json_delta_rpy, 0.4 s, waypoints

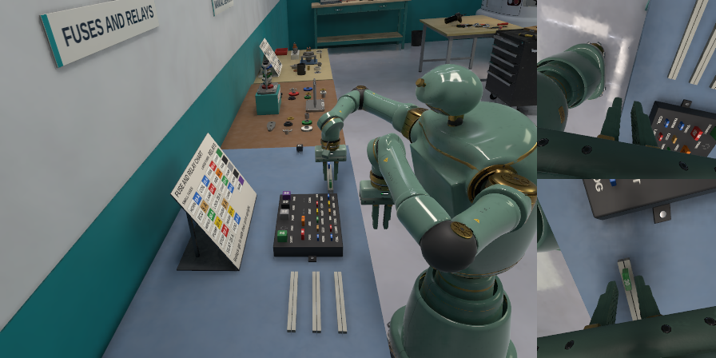R 404 -296 58, 0 0 -100, 99 -17 0, 26. L 370 150 152, 1 -1 -100, 99 -17 1, 15. Base. Camera 678 962 765, -3 -88 -48, -99 8 -8

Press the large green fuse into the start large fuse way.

{"right": {"position": {"x": 1.0, "y": 0.0, "z": -10.0}, "rotation": {"roll": -0.1, "pitch": 0.0, "yaw": -0.5}}, "left": {"position": {"x": -0.5, "y": -0.3, "z": 0.2}}}
